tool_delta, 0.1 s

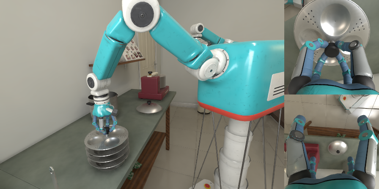R 385 84 1063, 0 100 0, -89 0 -46, 126, tips 0 -73 123, 72 0 123, 0 72 123, -72 0 123. L -170 312 534, 0 100 1, -2 1 -100, 24, tips 0 19 123, 19 0 122, 0 -18 122, -19 0 122. Base. Camera 467, -1 29 96, 100 5 0

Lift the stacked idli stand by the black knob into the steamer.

R499501500500500500500 L500500505501500548485t500470480i463500472m499538470r540500468 B500500500
